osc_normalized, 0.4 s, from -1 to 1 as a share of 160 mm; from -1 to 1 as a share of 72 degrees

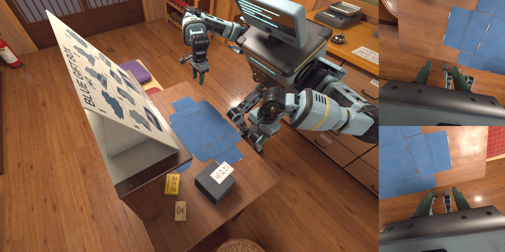R 487 -147 143, 0 0 -100, 0 -100 0, 50. L 489 287 136, 0 0 -100, 0 -100 0, 50. Base. Camera 961 512 784, -33 -52 -79, -84 54 -1

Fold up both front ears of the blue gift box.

[0.033, -0.091, -0.539, 0.000, 0.000, -0.008, 0.27, 0.008, -0.124, -0.504, 0.004, 0.000, 0.007, 0.27, 0.000, 0.000, 0.000]
